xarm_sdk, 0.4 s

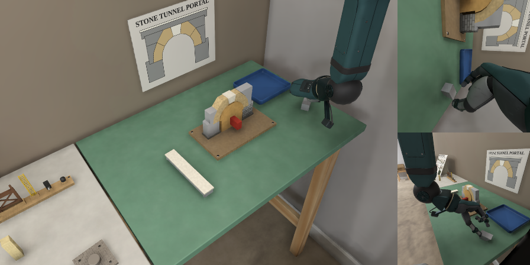R 263 -481 49, -26 -67 -70, 93 -37 1, 23, tips 15 20 124, 16 74 125, 6 43 74. Base. Camera 360 356 655, 22 -69 -69, -97 -25 -5
arm.set_servo_cartesian([263.5, -480.9, 49.4, 179.5, 45.5, 68.2])
arm.set_gripper_position(207)
arm.move_thumb(15.5, 20.0, 124.2)
arm.move_index(15.6, 73.6, 125.3)
arm.move_middle(6.3, 43.2, 74.1)
base.move(0.0, 0.0, 0.0)

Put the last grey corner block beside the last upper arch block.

arm.set_servo_cartesian([263.1, -482.4, 42.6, 179.6, 45.6, 68.1])
arm.move_thumb(15.5, 19.8, 124.2)
arm.move_middle(6.3, 43.3, 73.5)
base.move(0.2, 0.0, 0.0)
